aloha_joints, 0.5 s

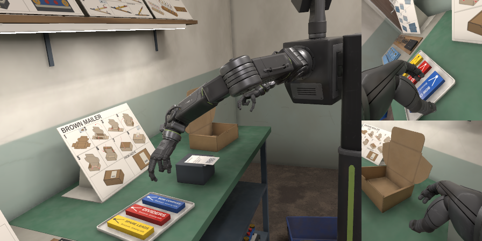R joints 70 70 -93 109 101 -18 1, 498 -195 128, 0 48 -88, 88 42 23, 45, tips 12 10 104, 20 68 105, 5 69 105, -8 34 56, -18 33 50. L joints 49 96 -77 103 49 -72 114, 346 608 89, 0 0 -100, -1 -100 0, 58, tips 12 -4 104, 20 -74 106, 5 -74 105, -8 -33 56, -18 -33 50. Torso joints 740. Base. Camera -413 1298 517, 66 -71 -24, -74 -66 -9
[0.847, 1.669, -1.342, 1.793, 0.847, -1.255, 1.987, 0.72, 0.012, -0.004, 0.104, 0.020, -0.074, 0.106, 0.005, -0.074, 0.105, -0.008, -0.033, 0.056, -0.018, -0.033, 0.050, 1.228, 1.227, -1.628, 1.903, 1.767, -0.317, 0.023, 0.56, 0.012, 0.010, 0.104, 0.020, 0.068, 0.105, 0.005, 0.069, 0.105, -0.008, 0.034, 0.056, -0.018, 0.033, 0.050, 0.740, 0.000, 0.000, 0.000]

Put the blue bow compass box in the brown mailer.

[0.783, 1.673, -1.412, 1.655, 0.873, -1.125, 2.045, 0.72, 0.012, -0.004, 0.104, 0.020, -0.075, 0.106, 0.005, -0.075, 0.105, -0.008, -0.033, 0.056, -0.018, -0.033, 0.050, 1.228, 1.227, -1.628, 1.902, 1.768, -0.317, 0.022, 0.56, 0.012, 0.010, 0.104, 0.019, 0.068, 0.105, 0.005, 0.069, 0.105, -0.008, 0.034, 0.055, -0.018, 0.033, 0.049, 0.740, 0.000, 0.000, 0.000]
